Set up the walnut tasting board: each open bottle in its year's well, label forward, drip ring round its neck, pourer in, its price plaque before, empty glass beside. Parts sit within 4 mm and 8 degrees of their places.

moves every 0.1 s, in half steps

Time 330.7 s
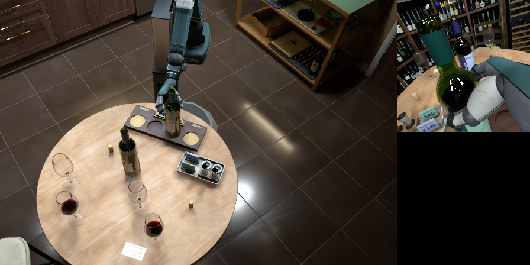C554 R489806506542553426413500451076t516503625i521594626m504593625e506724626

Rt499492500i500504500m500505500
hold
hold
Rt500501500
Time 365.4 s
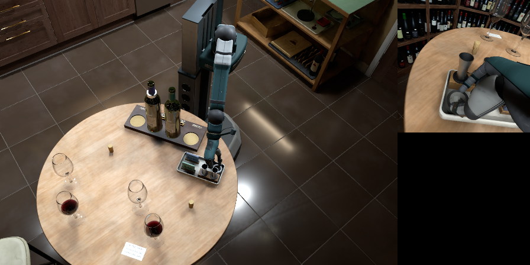C554 R542849457536589472439500421014t516527625i515567625m507544572e546751567

Rt500510497m500500497
Rm500500497
Rm500500497
hold
R500500500m500500497
R500488500
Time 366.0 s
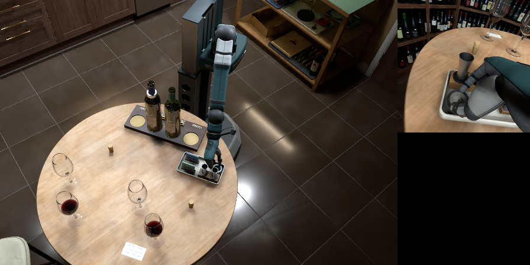C554 R542849457536589472439500421014t515527624i515567625m507544567e546751567

R502472501t500508498i501491498m500500497
R502452501t500505499i500494499m500500497
R500440500t500504499i500496499m500500499
R496434503m500500501
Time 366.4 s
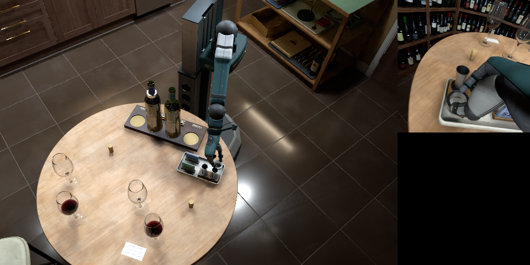C554 R542838457536589472439500421014t515527624i515567626m507544564e547747571

R489434510500502500500
R478426523500504500500m500500502
R469416534500506500500
R460410543500508500500i501495499
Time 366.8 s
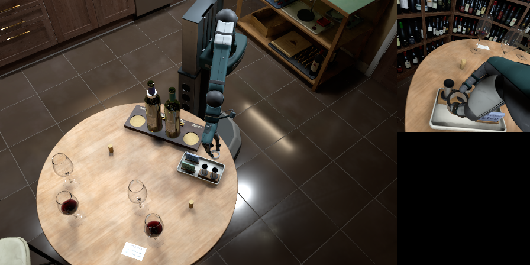C554 R537822463535589470436500423014t515527624i515567625m507544566e546739579

R454408547500508500500t501506499i501494499
R454410547502508501500t501507499i501493498m500500499
R451412548502510501500t501508498i501492498m500501498
R450412550500510500500t500509498i501491498
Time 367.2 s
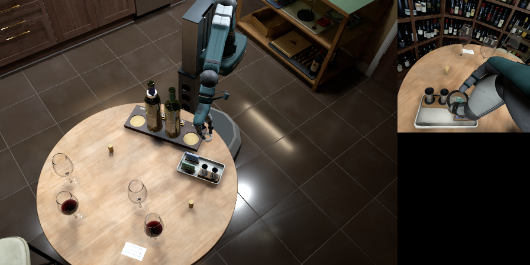C554 R526803473533589468431500428014t515526624i515567625m507545565e545730593

R448412551500512500500t501510497i502490497m500501498
R445414552503512499500
R443416551503512499500i501490497
R441420552502512501500
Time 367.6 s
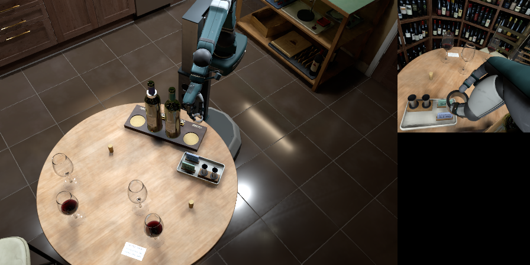C554 R515784484530589466424500435015t515526624i516566625m507545563e546725605

R439422555500514500500
R436424556500514500500
R433426557502516501500
R432432556502516501500
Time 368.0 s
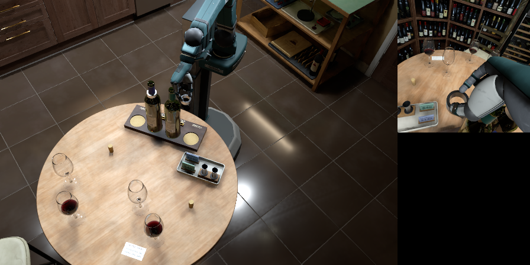C554 R502769496526589463418500443015t515526624i515566625m507545563e546722614

R432440556500516500500
R439458551500516500500
R447478542500512500500
R465504528502508501500t500509498i501492498m500500499
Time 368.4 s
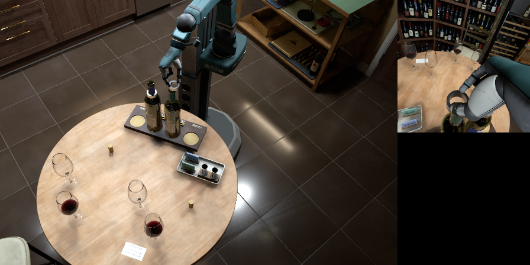C554 R491761505523589460413500451015t515526624i515566625m507545563e546721619

R480520515t500506499i501495499
Rt500505499i501496499m500499501
R496506503m500499503
hold
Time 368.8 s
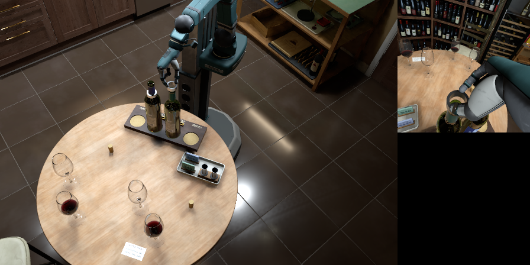C554 R489764507522589460412500453014t515526624i516567625m507544565e546721620

Rm499500503
hold
R500500500496504498500
R499504502493508497500
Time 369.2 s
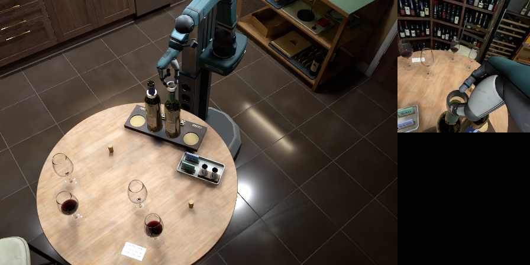C554 R488764507522588458411500454014t515526624i516567625m506544567e547721620

R501508503493508497500
R501512503495506497500
R500516500
R500520500
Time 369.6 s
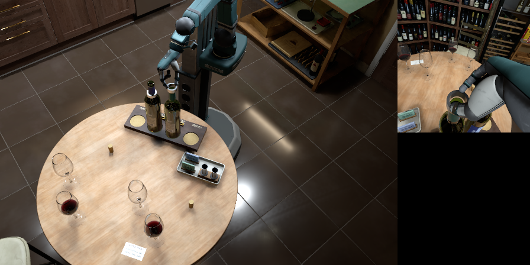C554 R489767507522586455410500457014t515526624i516567625m506544567e547721622

R500526500
R500532500
R500540500
R500548500
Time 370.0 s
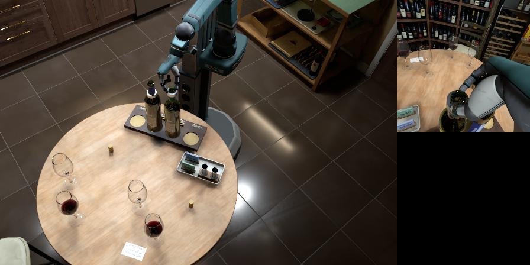C554 R489774507522586455410500457014t515526624i516567625m506544567e547721621

R500550500
R498548499
R500540500
R499528502
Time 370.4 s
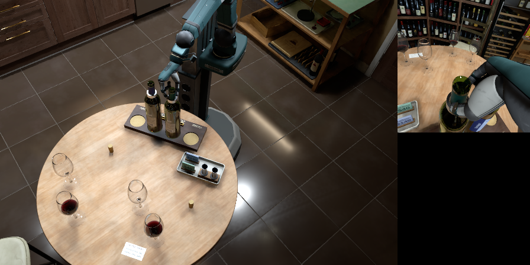C554 R489783507522586455410500457014t515526624i516567625m506544567e546721620

R500514500
hold
hold
hold
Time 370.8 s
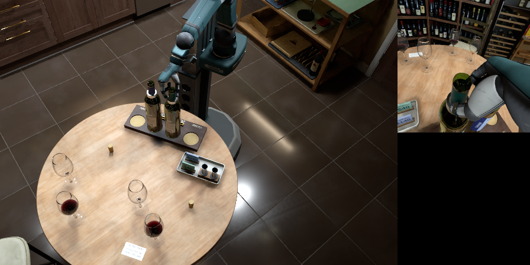C554 R489785507522586455410500457014t515526624i516567625m506544567e546721620

Rt500504499i500497499m500500501
Rt501500500i500501500m500500502
Rt500496500i499505500
Rt500494500i500506500m500498505
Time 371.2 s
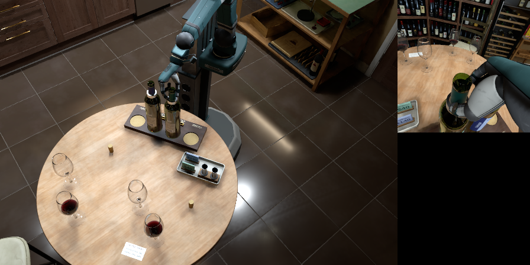C554 R489785507522586455410500457017t515524624i515569625m506544568e546721620

Rt500494500
Rt500497500m500499504
R500500500
Rm500501502
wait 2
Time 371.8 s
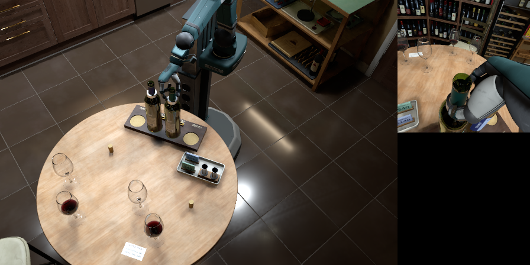C554 R489785507522586455410500457023t515520624i516573625m506543574e546721620

R496484509t500499500i500501500
R492466518500504500500
R486446529500506500500
R486438531500506500500
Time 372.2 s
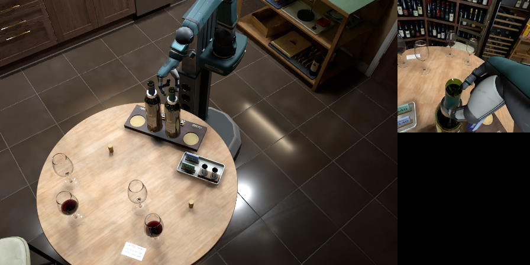C554 R487780509521586454409500459024t515520624i516574625m506543574e548721623

R495442511502502501500
R507456486502496501500
R522470453502490501500
R538484429502484501500
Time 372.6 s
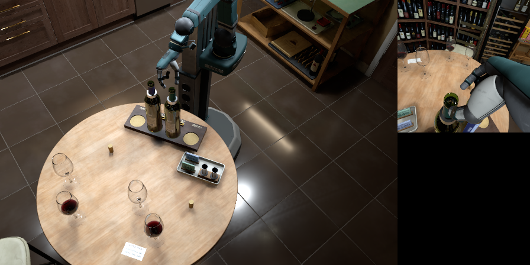C554 R488768508521587455410500457024t515519624i516574625m506543574e548721622

R550506417499482502500
R558528414497482501500
R560548420498484499500
R559560426497488496500
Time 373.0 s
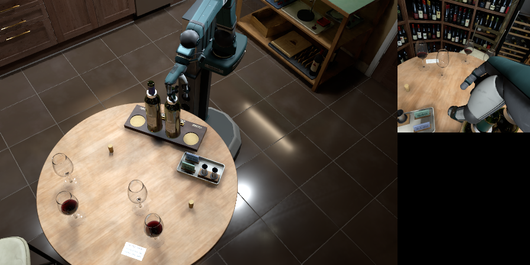C554 R498771493526587458415500447024t515519624i516574625m506543574e544723611

R556572431497490496500
R551578438495492497500
R545586442493494497500
R539590445493496497500
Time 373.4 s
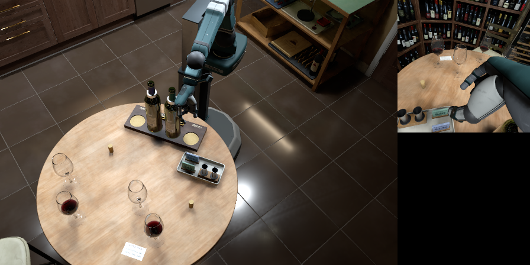C554 R509789477531585458419500441024t515519624i516574625m506543574e543727600

R536592446494496495500
R533594449494498495500
R530594450494498495500
R527594453493498497500
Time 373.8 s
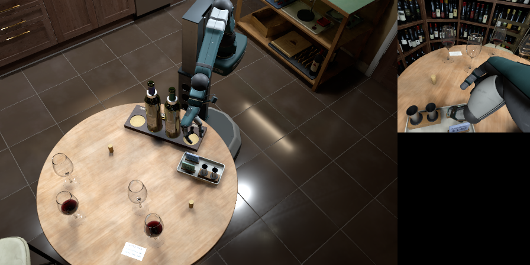C554 R516809466535583456421501439024t515519624i516574625m506543574e541734588

R526592455493500497500
R523586460494500495500
R517568468494500495500
R511546481
